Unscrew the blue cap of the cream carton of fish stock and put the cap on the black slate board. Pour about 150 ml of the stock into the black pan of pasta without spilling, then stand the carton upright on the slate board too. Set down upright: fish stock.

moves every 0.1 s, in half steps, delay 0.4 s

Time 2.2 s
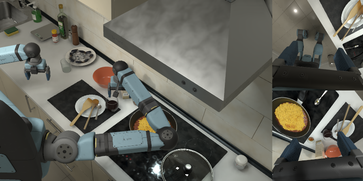C545 R493778518500600500400500499094e546758437 L384775541500600500600500501094e287751529

hold
R501502504500498497500
R504502510502494493500
R507506518502486487500
R512508527502480479500
R514510534502476476500
R515510538503474475500
R515510538503472472500
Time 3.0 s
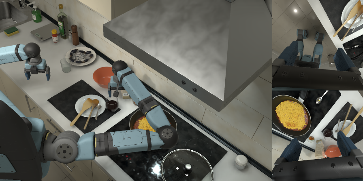C545 R494779520505600501400505494094e546756439 L384775541500600500600500501094e287751529

R515510538503472472500
R515510538503474475500
R515510536503474475500
R515510536503472472500
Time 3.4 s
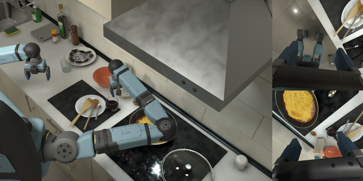C545 R497781527522598505405522477094e544751443 L384775541500600500600500501094e287751529

R514510537503472472500
R512510536505474473500e494504523
R512510536505474473500e497512520
R512510536503474475500
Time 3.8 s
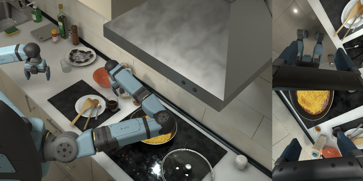C545 R501784537542590514421543457094e542746450 L384775541500600500600500501094e287751529

R511510534503472475500
R511508534503472472500e498512513
R509510533503474472500e500514511
R509512533503474475500e498510510
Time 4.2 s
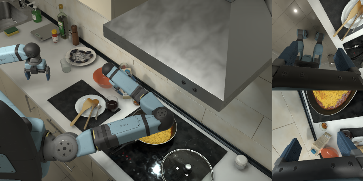C545 R504786545555580526441559445094e541746455 L384775541500600500600500501094e287751529

R508510534503472475500e501512504
R508508531505472473500e500520506
R508510528503474472500e501520504
R507512530502474473500e504518499
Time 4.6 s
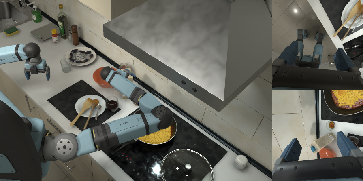C545 R506788552563567540467569436094e541748457 L384775541500600500600500501094e287751529

R507512530503472475500e501520499
R505512528505472473500
R505512526505472473500
R504512524503474475500
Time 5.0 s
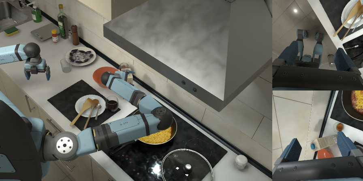C545 R507790559566552554496575434094e541752458 L384775541500600500600500501094e287751529

R504512524502474473500e503520494
R502512525503472472500
R503514523503472475500
R501512521503474475500
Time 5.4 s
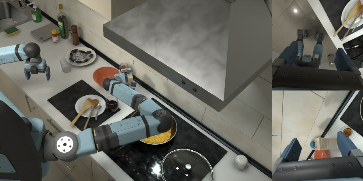C545 R509793565562538569524574438094e542755457 L384775541500600500600500501094e287751529

R500514520503474475500
R500514520505472473500e504520487
R501514518503472472500
R500516517502472473500
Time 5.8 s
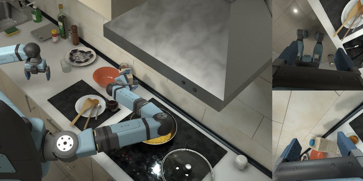C545 R509796570553524581551568447094e543758455 L384775541500600500600500501094e287751529

R500516517503474475500
R498516516503474475500
R496516516502472473500
R498516516502472473500
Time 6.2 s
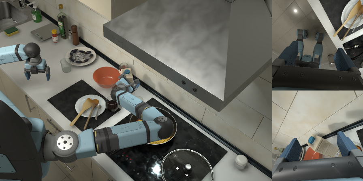C545 R509799575538513592574555461094e543762453 L384775541500600500600500501094e287751529

R497518514503472475500e504514493
R497518514503474475500
R497518511503474472500
R497516511503472472500
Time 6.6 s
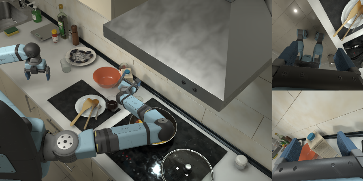C545 R508802578521505598590539479094e544763452 L384775541500600500600500501094e287751529

R497518511503472475500
R497518511502474476500
R496516510502476476500
R496514507502482482500
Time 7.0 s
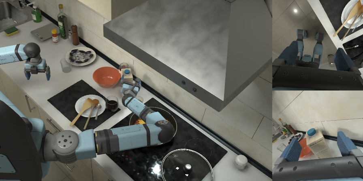C545 R508806581500500600598519500094e544765451 L384775541500600500600500501094e287751529

R499508504502488487500
R500504503
hold
hold
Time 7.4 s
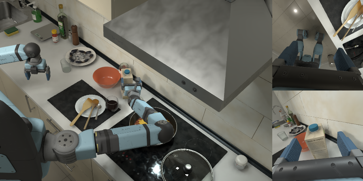C545 R507810583484500599599504516094e544766452 L384775541500600500600500501094e287751529

R499500501
R494506511
R490514524
R485528542500502500500
R481540555500504500500
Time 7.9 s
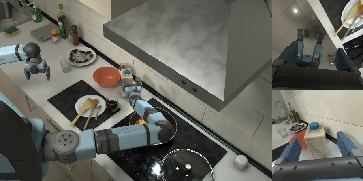C545 R507811583481500598598500519094e544766453 L384775541500600500600500501094e287751529

R482552554500504500500e472508575
R488556545
R493554532500502500500
R495548524
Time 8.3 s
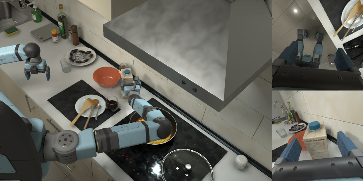C545 R504815590482500598598500518094e540768464 L384775541500600500600500501094e287751529

R498534516
R498518507
R499506501
hold
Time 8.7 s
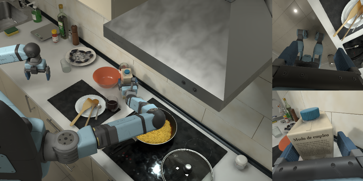C545 R502827599483500599599500517094e535771476 L384775541500600500600500501094e287751529

hold
R500500500500500500460
R500500500500500500460
R500500500500500500460
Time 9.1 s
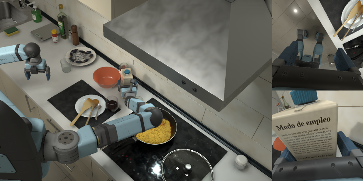C545 R501830601483500599599500517094e534773477 L384775541500600500600500501094e287751529

R500500500500500500460
R500500500500500500460
R503500500500500500490
R503500500500500500490
R503500500500500500490
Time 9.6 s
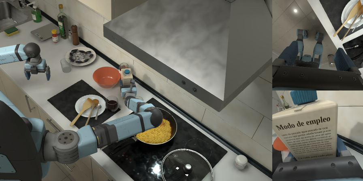C545 R501830601483500599599500517061e534773478 L384775541500600500600500501094e287751529

hold
hold
hold
hold
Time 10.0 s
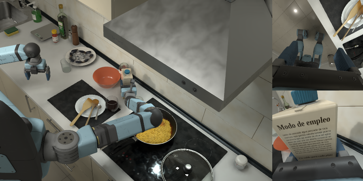C545 R501830601483500599599500517060e534773477 L384775541500600500600500501094e287751529

R501496499
R501490499
R501468499
R497444497e512478480
R492420491e516468471
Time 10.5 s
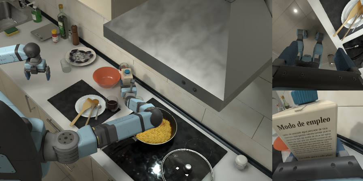C545 R501830601483500599599500517060e534773477 L384775541500600500600500501094e287751529

R485406484e519466465
R471400478503498500500
R454410473503494500500
R437426467501492501500
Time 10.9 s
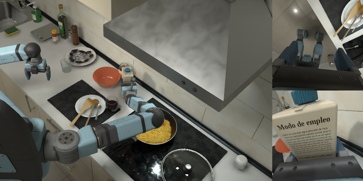C545 R501823600483501599599500517060e536768473 L384775542500600500600500501094e287751529

R421444465500490500500 L500500500500500500472
R407466462501488499500e500486500 L504500501500504500500e504490499
R399484462503486500500e496488513 L511498506500510500500e509480497
R394494460501486501500e493492521 L521498513500518500500e517474497
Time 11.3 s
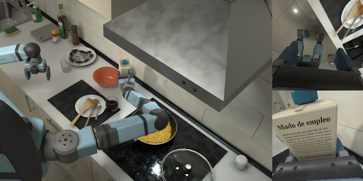C545 R494804595481500598598500519060e540763465 L384775541500600500600500501094e287751529

R392500460500486500500e490494527 L531498517500526500500e527482499
R394502460500484500500e487496530 L538498522500534500500
R394506460501484501500e484500535 L542500523501538499500
R396510459503486500500e481502541 L544500525501538499500
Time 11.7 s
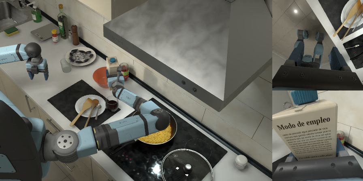C545 R474798587472500596596500528060e539760466 L386775543500600500600500496066e289747529

R397516458501486499500e478498546 L544498525500538500500
R400522458500484500500e474502551 L544498525500538500500
R403528458500484500500e468512553 L544500525501538499500
R409528458500488500500 L545502526501538499500
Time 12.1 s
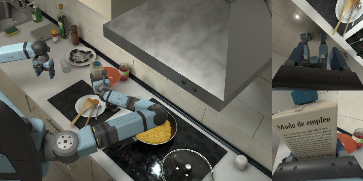C545 R450800578462500592592500538060e535760474 L394775548500600500595500470066e299747529

R414518461500490500500e464510552 L545500526500536500500
R428508467501490501500e468500545 L541496522501534501500
R444506471501492501500 L535498519503532500500
R466502483500496500500 L527498513501524499500
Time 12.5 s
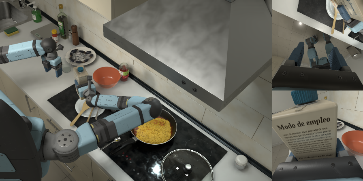C545 R429806569452501588588500548060e529762486 L404775554500600499582500443066e310747529

R482498493 L518498510501514499500
R492496497 L510500504501506499500
L500500500500502500500
hold
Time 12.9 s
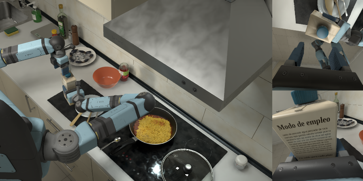C545 R416808562447500585585500553060e524763493 L412774558500600500567500426066e319747528

hold
L500516500
L500534500
L500550500
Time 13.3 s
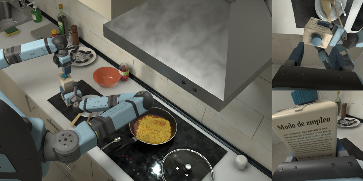C545 R413808562447501585585500553060e523763494 L414774560500600500562500422066e321747527

L500554503
L499538501
L500518500
L500504497
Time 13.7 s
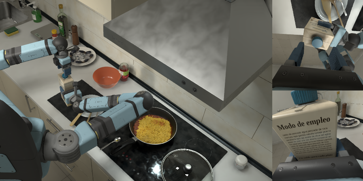C545 R413808562447501585585500553060e523763494 L414779560500600500562500422066e321750528

L500500497
hold
L500500500500500500460
L500500500500500500460
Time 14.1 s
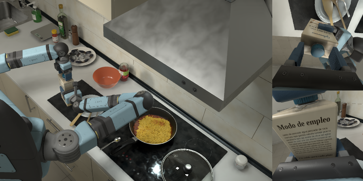C545 R413808562447501585585500553060e523763494 L414787560500600500562500422066e320753528

L500498497500500500460
L500498497500500500460
hold
hold
